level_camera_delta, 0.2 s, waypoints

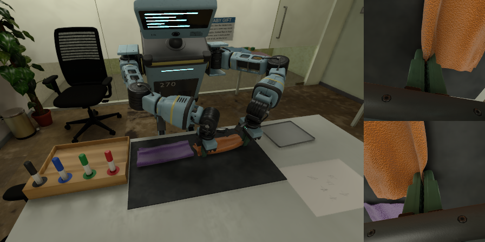R 89 583 613, -5 99 14, 30 15 -94, 2. L 292 579 680, -5 99 14, -31 -15 94, 3. Base. Camera 1351, -1 55 83, 100 2 0

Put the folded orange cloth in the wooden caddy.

R499502501500500500499 L502507504501500499502 B500500500
